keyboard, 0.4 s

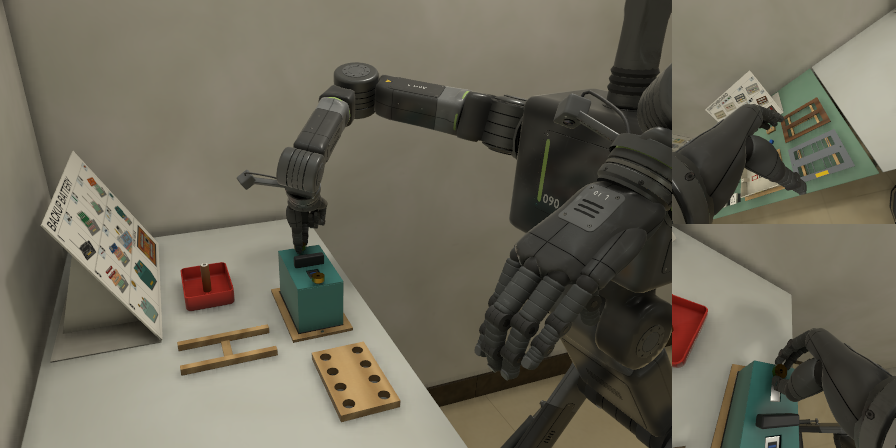R -77 505 996, -1 100 -1, 2 1 100, 16, tips 16 29 124, 24 60 125, 6 60 125, -10 43 56, -22 42 51. L 182 288 395, 0 100 0, 91 0 42, 96, tips 15 12 123, 21 -106 124, 4 -106 125, -13 -107 122, -28 -104 102. Base. Camera 627, 0 42 91, 100 0 0

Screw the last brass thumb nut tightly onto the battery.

R> e5 x15 thumb -2 1 0
